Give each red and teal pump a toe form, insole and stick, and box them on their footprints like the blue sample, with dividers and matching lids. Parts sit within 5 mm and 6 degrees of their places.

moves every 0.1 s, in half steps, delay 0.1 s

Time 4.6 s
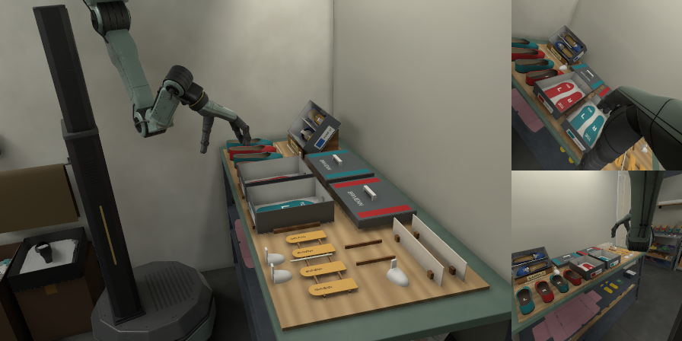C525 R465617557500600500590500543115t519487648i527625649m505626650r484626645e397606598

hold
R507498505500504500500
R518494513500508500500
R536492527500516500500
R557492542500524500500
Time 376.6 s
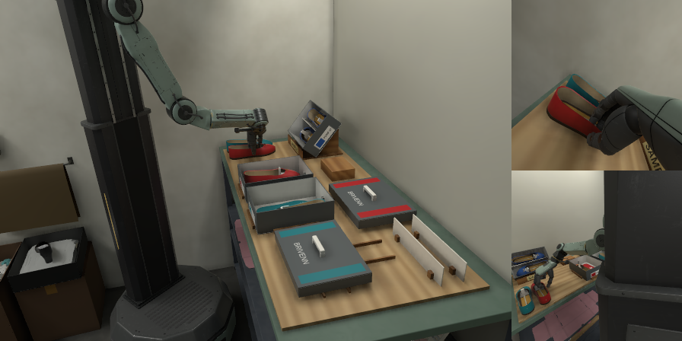C525 R484680701496598518491482598015t520539649i531573650m509573650r487548580e421604625

R500500500
hold
Rt500502500i500497500m500497500
Rt500505500i500494500m500494500
Rt500505500i500494500m500494500
Rt500505500i500493499m500494499
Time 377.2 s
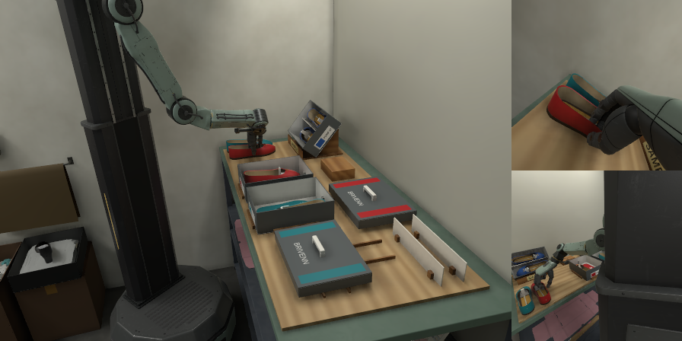C525 R484680701496598518491482598008t520542649i531569651m509569650r487548580e421604625

Rt500505500i500494499m500494499
Rt500505500i500497500
Rt500503499i499498499m499498499
Rt500508497i498496498m499497498r500500497
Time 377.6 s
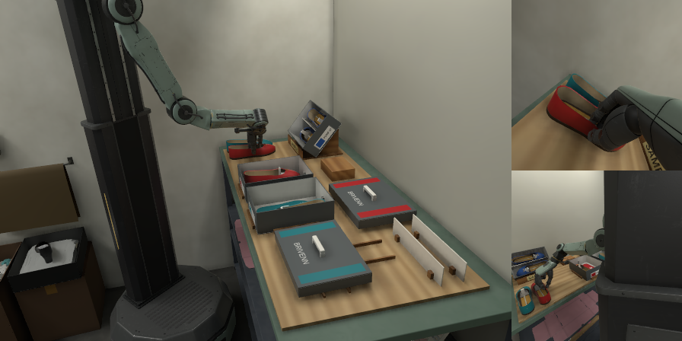C525 R484680701496598518491482598001t520545649i531565651m509565650r487548580e421604625

Rt501512495i498494497m499495497r500500496
Rm499494497
Rt501512496i499493498m499493497r500500497
Rr500500497
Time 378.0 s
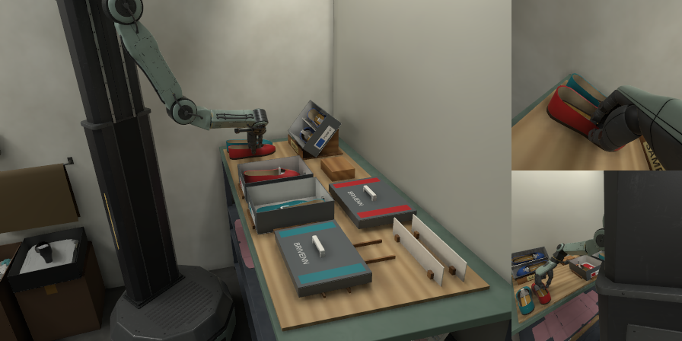C525 R484680701496598518491482598000t520546648i531564650m508564650r487549576e421604625

Rm500494497r500500497
Rr500501497
Rt501513496r500501497
R500496500
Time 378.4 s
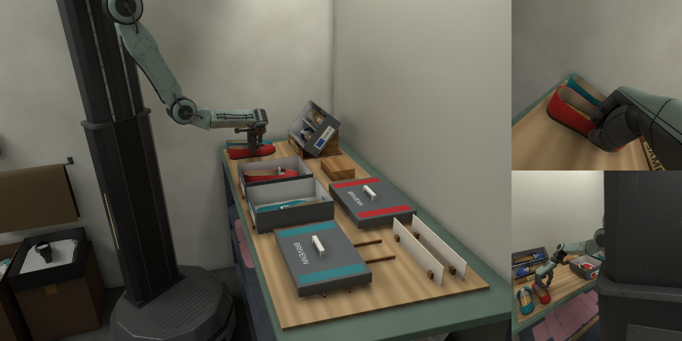C525 R484680701496598518491482598000t520546648i531564650m508564650r487549571e421604625

R500482498504500499500r500501497
R500468498508500501500
R500460498510500502500
R499462496510500502500r499501499
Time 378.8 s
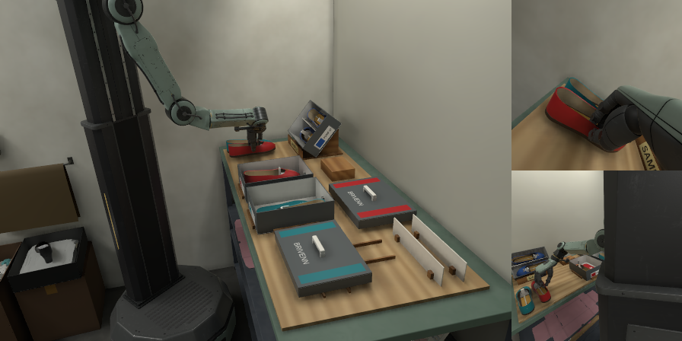C525 R484676701496598522492478597000t519546648i531564650m508564650r487550568e420604624

R501476496
R502492498502500502500
hold
hold
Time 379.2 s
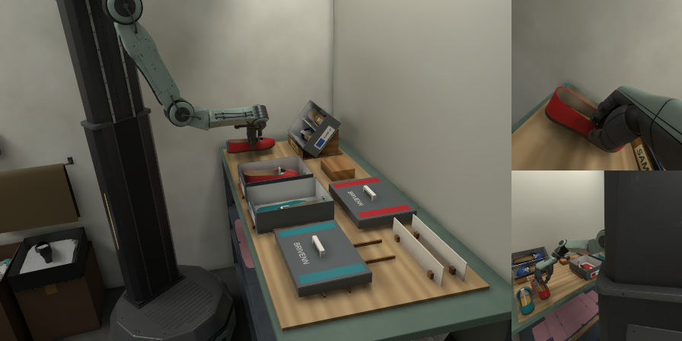C525 R484672701495597525492474596000t519546648i531564650m508564650r486551568e419605623

R500490500502500502500
R500484500
R501482496500504502500
R500484490500510502500
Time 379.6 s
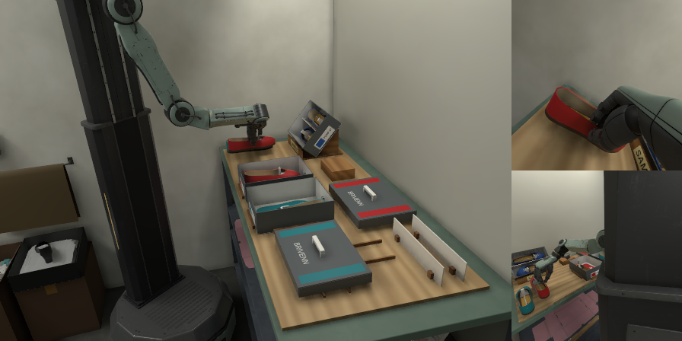C525 R485669701494596526493474596000t519546648i531564650m508564650r486551568e419605622

R503480481500518500500
R504476473500528500500
R506472463500538500500
R507474454500546500500
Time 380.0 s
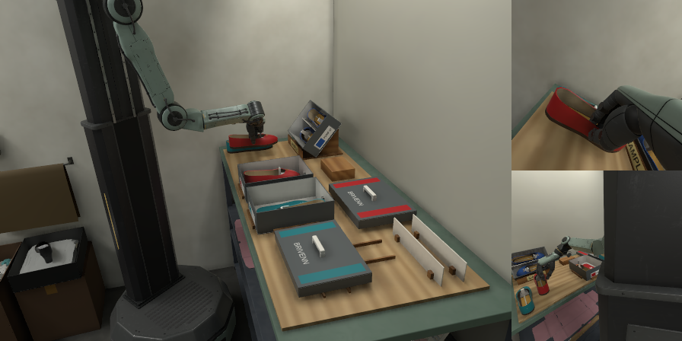C525 R486664695499596526513474596000t519546648i531564650m508564650r486551568e409608617

R509476452502548500500
R509480454502548500500
R509484454500550500500
R509484454498550500500
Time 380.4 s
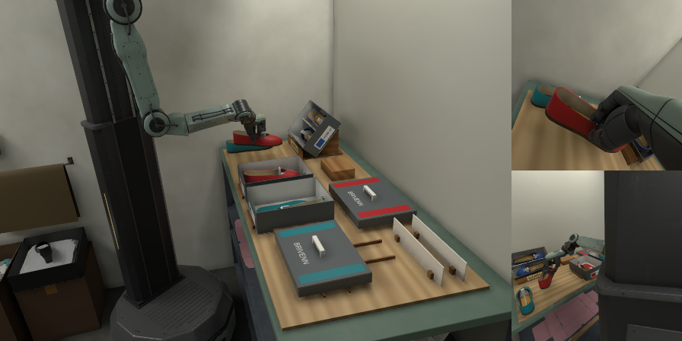C525 R489660684508596526547474584000t519546648i531564650m508564650r486551568e394610611

R509482454498550500500
R509482454500550498500
R509484454500550498500
R509484454498550498500
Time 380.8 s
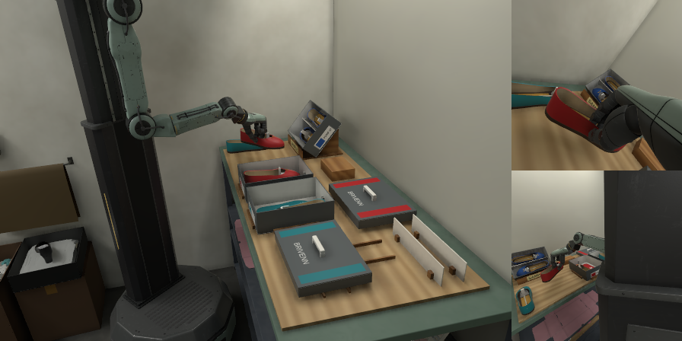C525 R491656675516596521572474564000t519546648i531564650m508564650r486551568e385610607

R511486456498548498500
R512488458500548500500
R510490458500548500500
R511492456498548498500
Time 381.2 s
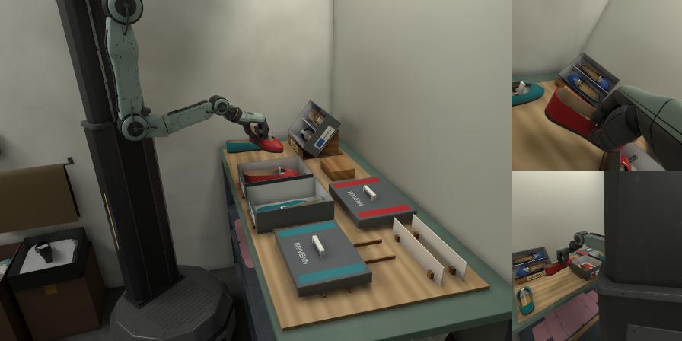C525 R493653664523596514592474529000t519546648i531564650m508564650r486551568e378610603

R511498454498548498500
R511500456498550500500t502512496i498493497
R513500455498552500500
R513500455498552498500
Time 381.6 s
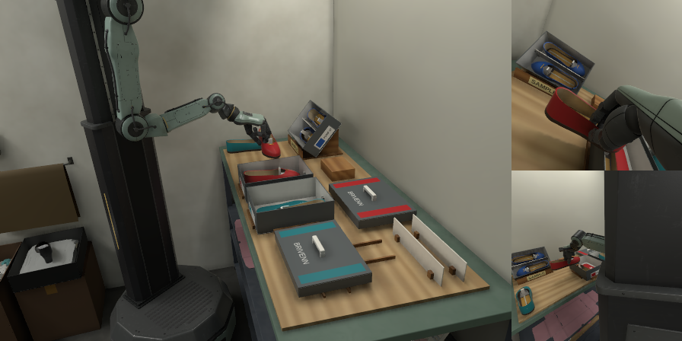C525 R496653654526597504596474493000t519546648i531564650m508564650r486551568e379610603

R513500453498550500500
R513500453496550501500
R513500455496552501500
R513500455498552500500
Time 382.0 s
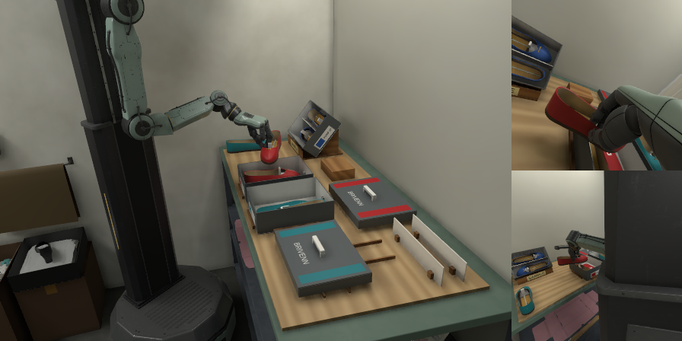C525 R498653644526596495589474462000t520546648i531564650m508564650r486551568e383610605

R513500455498550500500
R513500453496550503500
R513500453496552503500
R515500453498552500500
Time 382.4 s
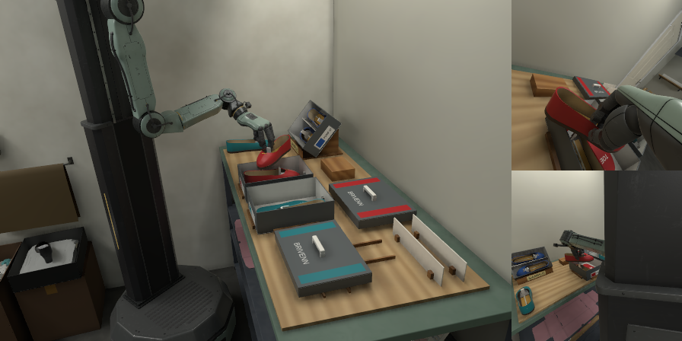C525 R501653632521597485565475428000t520546648i531564650m508564650r486551568e394610613

R515500455498550500500
R515500453498550502500
R513502453498552502500
R513506455498550502500
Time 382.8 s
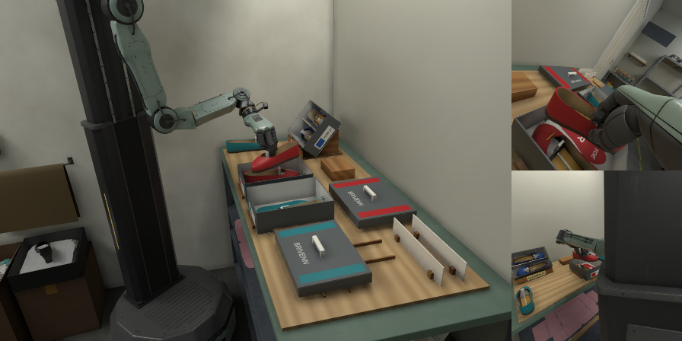C525 R504653622514597478533475409000t520546648i531564650m508564650r486551568e407608619

R512510460498544502500
R511514466498536502500
R507514477498526500500
R504510485498516500500
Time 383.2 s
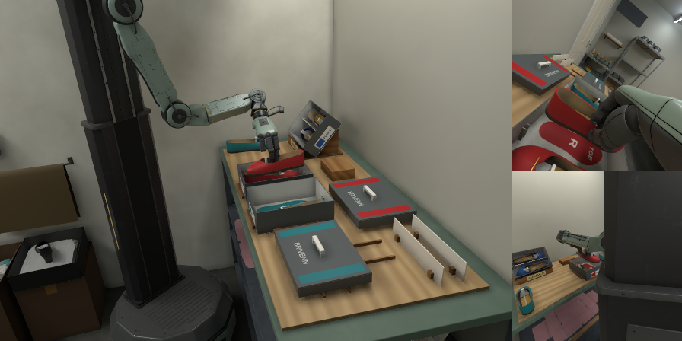C525 R506656614507597475507475404000t520546648i531564650m508564650r486551568e418605622

R501504494
R500500498500502500500
hold
hold
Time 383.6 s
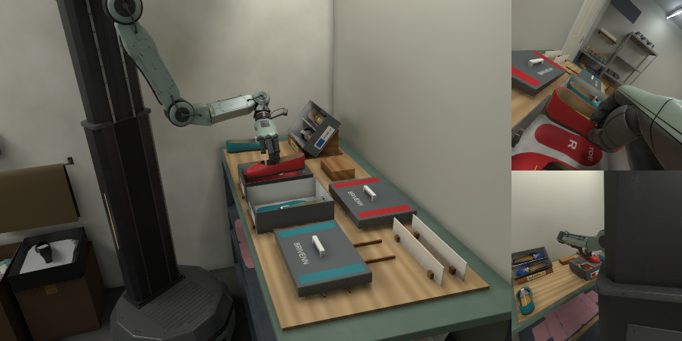C525 R506657613506597475504474403000t520546648i531564650m508564650r486551568e419605622

R504512499498500502500
R506526499499500504500
R504538501
R500544500
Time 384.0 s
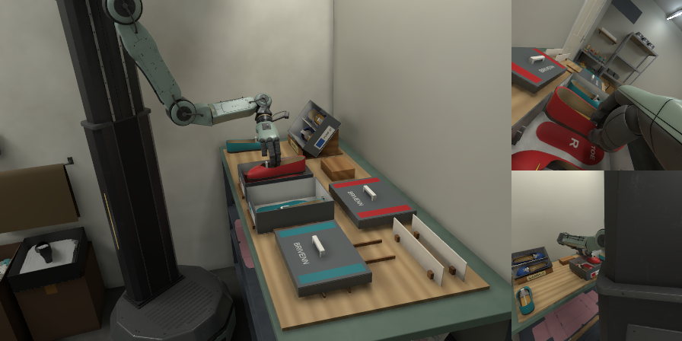C525 R507662613504597474505474404000t520546648i531564650m508564650r486551568e421604623

R498546500
R498546500
R500546500
R500542500
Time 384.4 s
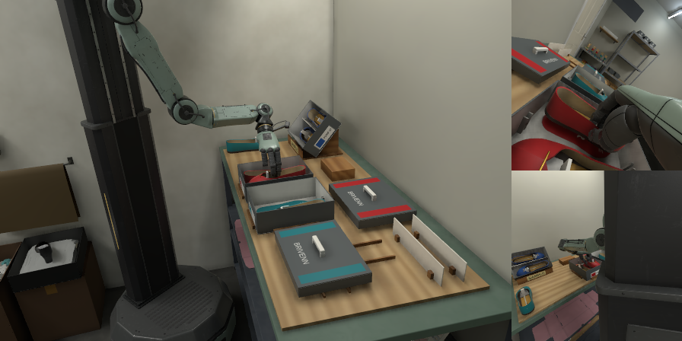C525 R507673613504597474505474404000t520546648i531564650m508564650r486551568e423603624

R500530500502500502500
R500518500506500501500
R500508498508500501500
R500504498510500500500
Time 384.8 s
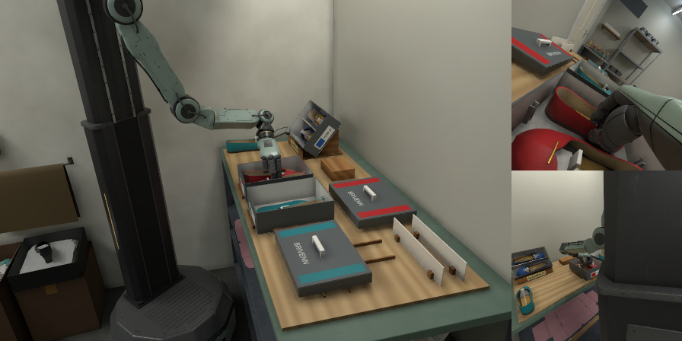C525 R507678613503597477505477403000t520546648i531564650m508564650r486551568e424603624

R500502498510500500500
R500502498509500503500
R500502498509500503500
R502502498508500501500
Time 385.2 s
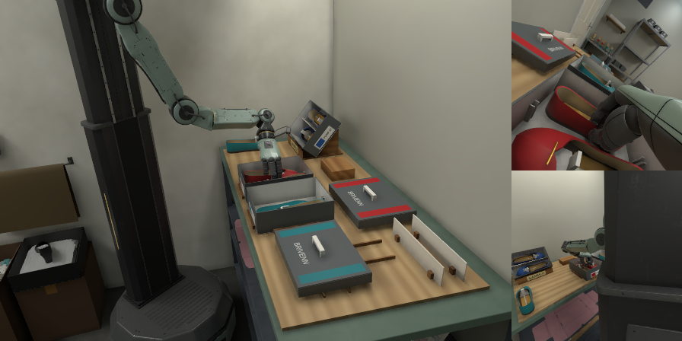C525 R507679613501599485505485401000t520546648i531564650m508564650r486551568e423603622

hold
R500498500502500500500
hold
hold
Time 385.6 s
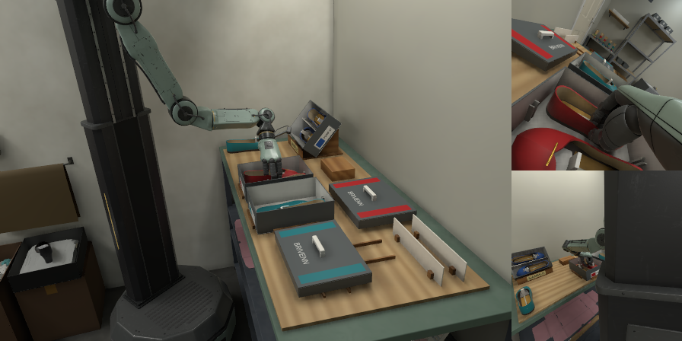C525 R507679613501599488505488401000t520546648i531563650m508564650r486551568e423604621

R501500496513500504500t501509497i499495498m499495498
R501500492523500505500t500503499i500498499m500498499
R501500492519500503500t500499500i500501500m500501500
hold
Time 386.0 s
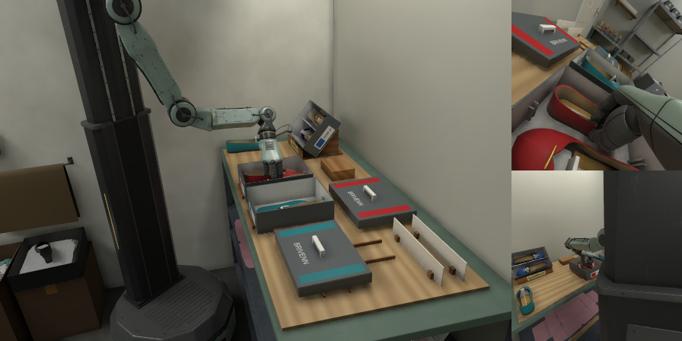C525 R507680612499600499505499400000t519544649i531564650m508564650r486551568e422604619

Ri500502500m500501500
R500496502t500500499m500502500
R500484500t500497500i500503500m500503500
R501468496500496500500t500495500i500506500m500506500r500499503
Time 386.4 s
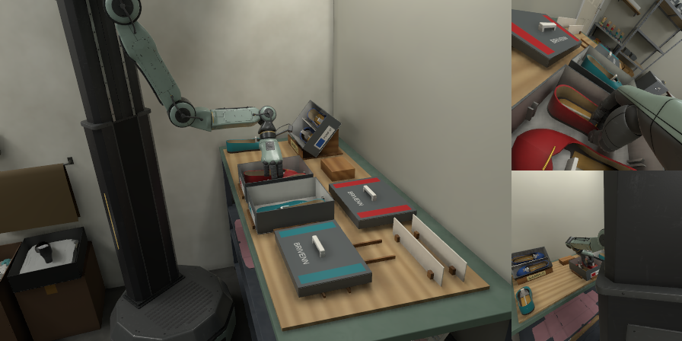C525 R507678613499600499505499400004t519543648i531566650m508567650r486551568e421605619

R504446485500490502500t500497500r501498507
R508428474503482504500t500499500r501497508
R515426465503474504500r500499507
R517436463503472504500r500500505
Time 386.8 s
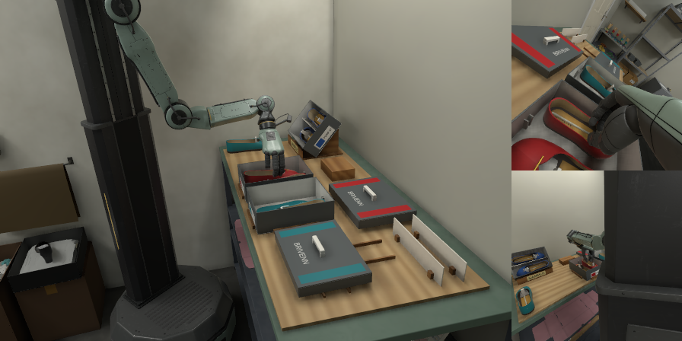C525 R509666609497600501515501401012t519540648i531571650m508572650r487548575e419606617

R514452470503478504500r500500503
R509472478501486504500
R504488489500492502500
R502496498
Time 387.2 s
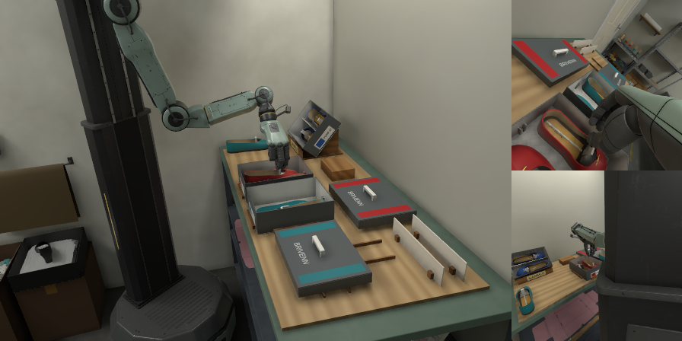C525 R511657603494600502530503405012t519540648i531571650m508572650r487548579e417606614

hold
hold
Ri500501500
Rt500495502i500508503m499496497
Rt499479503i498526504m498484482
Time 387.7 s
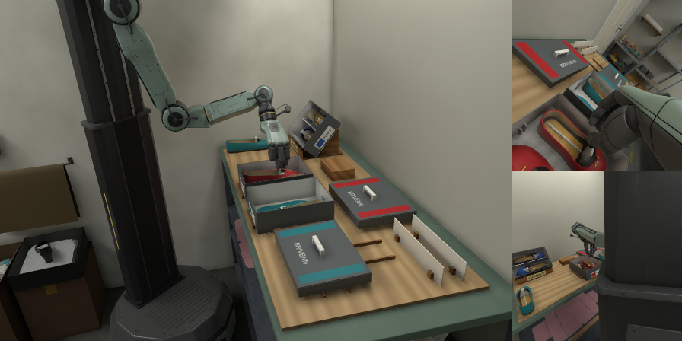C525 R511657603495600502530503405012t519540648i531571650m508572650r487548579e417606614

Rt500461501i494540501m499479461
Rt501458498i490541496m501487450
Rt501468496i492527495m501499463
Ri495512497m501503482
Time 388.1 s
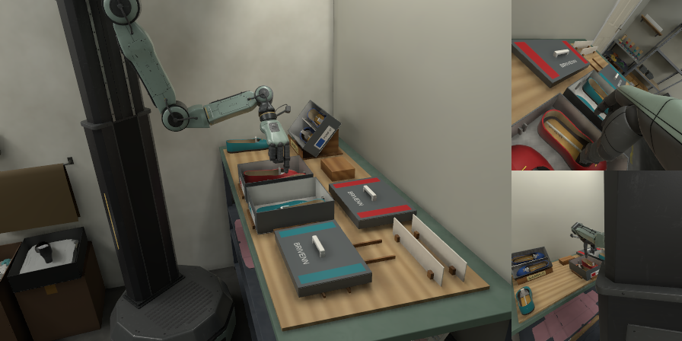C525 R511657603495600502530503405068t519497650i523619651m507550600r487548579e417606614

Ri498503499m500501495
Rm500500498
Rt500501500i499493501
R499498494500496500500t500504501i500489502
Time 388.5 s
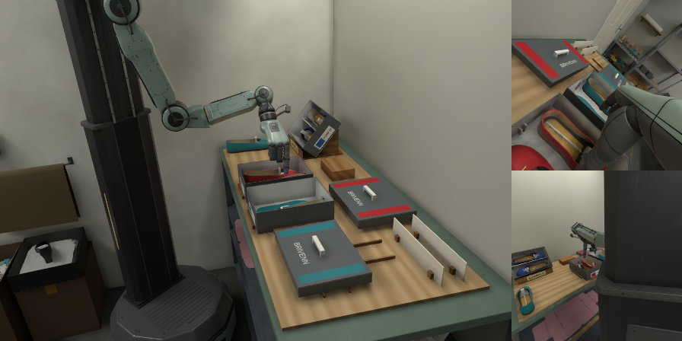C525 R511657603495600502530503405083t520487648i520625648m508553590r487548579e417606614

R500498490500492502500t500508501i500488501
R500500488500490502500t500510501i500490500
R502498486500490502500t500510500i500490500
R501498478500486502500t500510500i500490500
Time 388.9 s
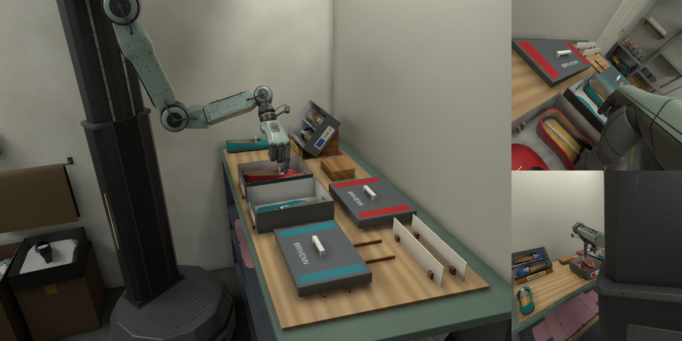C525 R511657601493600501535504406067t520496649i520610650m508553589r487548579e416607613

R500498472503480504500t500510500i500490500
R499500470503476504500t500511500i500490500
R499500470501476504500t500511500i500490500
R499502466501474504500t500510500i500489500
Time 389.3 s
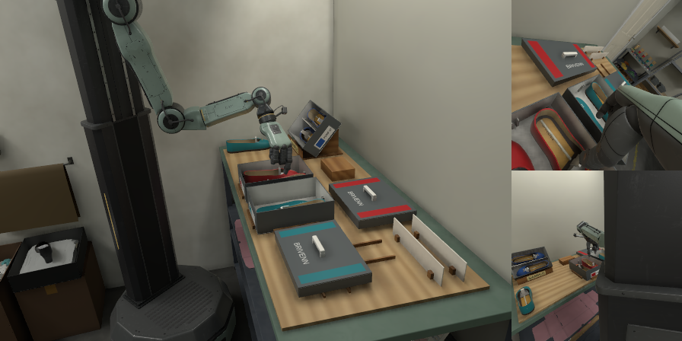C525 R511656595491600502548506412047t520509649i520597650m508553589r487548579e413607611

R500504462501472504500t500510500i500489500
R500506460501470506500t499510500i500489500
R500506460499470506500t500510500i501489500
R500504460499470506500t500510500
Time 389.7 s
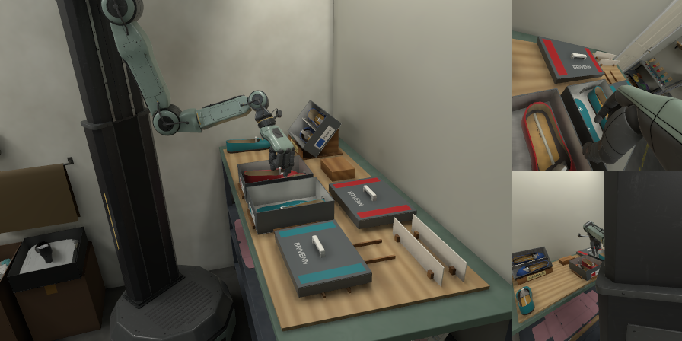C525 R511657586485599499567509426025t519523649i520582650m508553589r487548579e410608608

R500506460499470506500t500511500i500494500
R500506460499468504500t500511500i500496500
R500506460499468504500t500502499i500495499
R498506460499470506500t500505498i501491498m500500498r500500498
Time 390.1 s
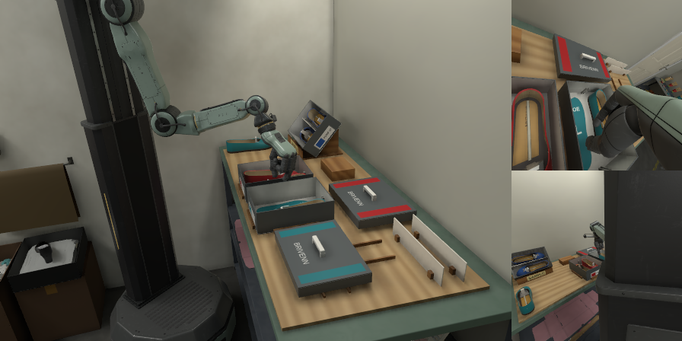C525 R511659577481598495582512444008t519536649i521574650m508553589r487548579e409608605

R500506460497470507500t500502500i500499500m500500501r500500501
R500506460497470505500t500502500i500501500m500500501r500500501
R498506462499470504500t501506499i501496499m500500498r500500499
R498506462497470505500t500501500i500502500m500499500r500500501
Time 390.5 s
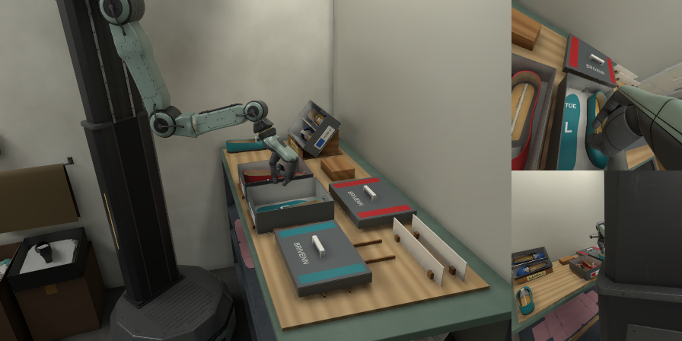C525 R510660568479597489592516465004t520539648i522570649m508553590r487548580e411608603

R498508460497468505500t500501500i499500500m500499500r500500501
R498508462497468505500t499498501i499505501m500500502r500500501
R500506462495470505500
R500510464495474505500
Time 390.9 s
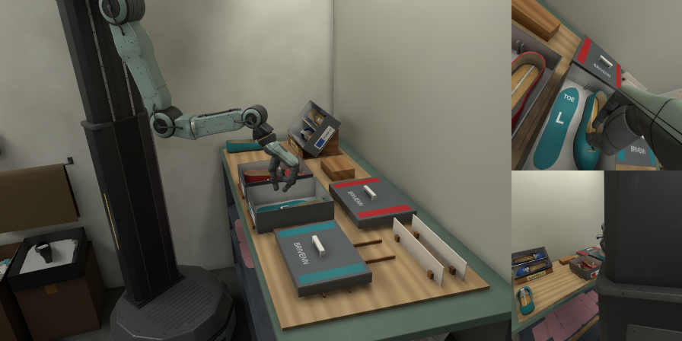C525 R510662559479596481597519487003t520540648i521571650m508552590r487548580e413607599

R499514468497476505500
R497514470496476503500
R498512472496478503500
R499512478498484502500
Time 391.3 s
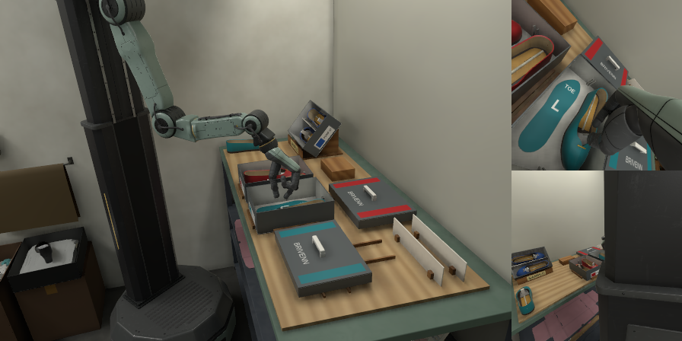C525 R510664552480595475598521503004t519539649i521573650m508553590r487548580e414606597

R500512486498488500500
R498512490498492500500
R499510492498494500500
hold
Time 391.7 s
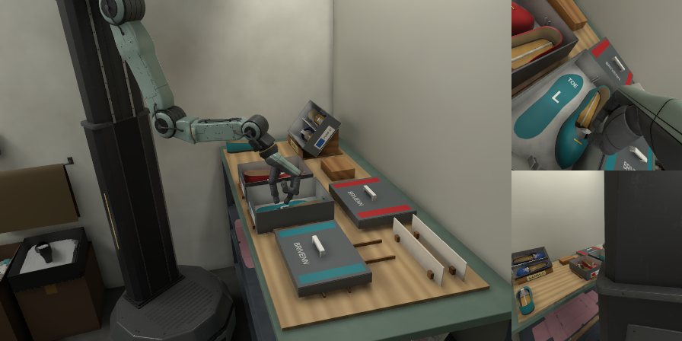C525 R510667548482594471596523513004t519539649i521573650m508553590r487548580e416606595

R500502498500498500500
hold
hold
R500512502
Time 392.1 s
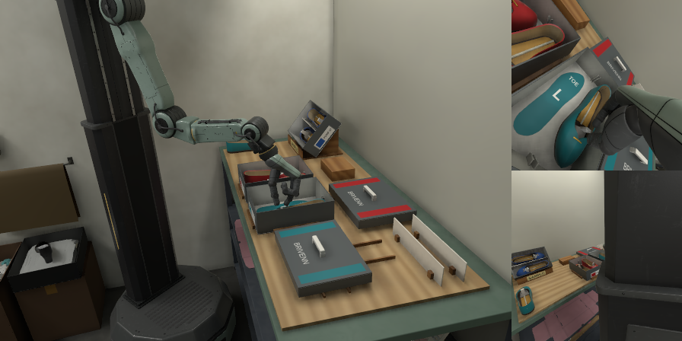C525 R510668548482594471596523514004t519539649i521573650m508553590r487548580e416606595

R500524502500500502500
R500526500
R500522500
R498514500
